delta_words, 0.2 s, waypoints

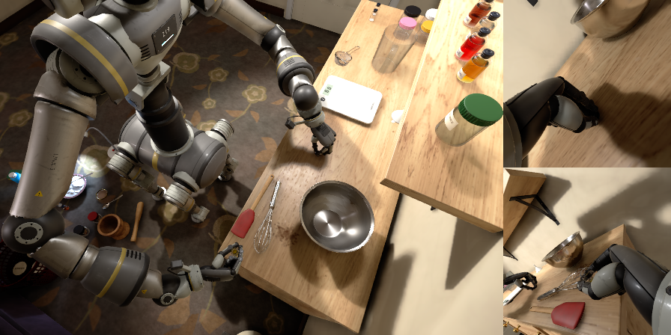R -39 716 120, 49 20 85, 87 -3 -50, 0, tips 14 33 103, 14 45 104, 6 38 52, -9 36 47, -19 35 43. L 226 754 444, 3 100 -4, -73 5 68, 6, tips 12 -28 105, 22 -45 106, 5 -48 106, -8 -34 52, -18 -33 47. Camera 769, 0 89 45, 100 0 0

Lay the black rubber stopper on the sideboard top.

R right 0t500504499i501497499m500500501r500500500l500500500 L left 2 up 17 near 1 tipaway 0 close 6t502491497i498505498m500504498r500500499l500499499
